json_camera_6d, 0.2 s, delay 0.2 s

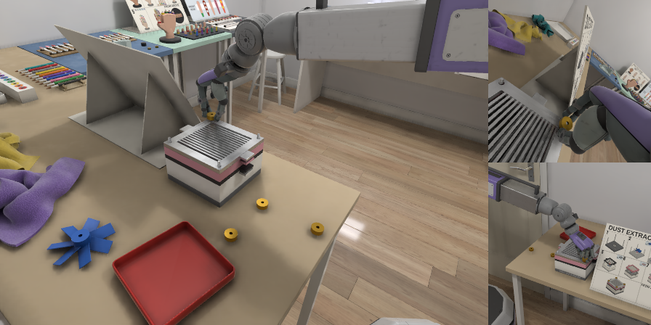R -80 -122 742, -4 81 58, -77 -39 50, 20, tips 16 29 122, 24 63 123, 6 64 123, -8 29 66, -17 31 56. Base. Camera 1216, 5 -81 -58
{"arm": {"position": [-0.080, -0.122, 0.742], "rotation": [-0.632, 0.429, -0.646, -0.774, -0.394, 0.496], "gripper": 0.020, "thumb": [0.016, 0.029, 0.122], "index": [0.024, 0.063, 0.123], "middle": [0.006, 0.064, 0.123], "ring": [-0.008, 0.029, 0.066], "little": [-0.017, 0.031, 0.056]}, "base": [0.000, 0.000, 0.000]}

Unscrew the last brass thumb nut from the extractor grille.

{"arm": {"position": [-0.080, -0.122, 0.743], "rotation": [-0.997, -0.002, -0.071, -0.057, -0.581, 0.812], "gripper": 0.026, "thumb": [0.016, 0.025, 0.122], "index": [0.024, 0.069, 0.123], "middle": [0.006, 0.068, 0.122], "ring": [-0.008, 0.029, 0.067], "little": [-0.017, 0.031, 0.057]}, "base": [0.000, 0.000, 0.000]}
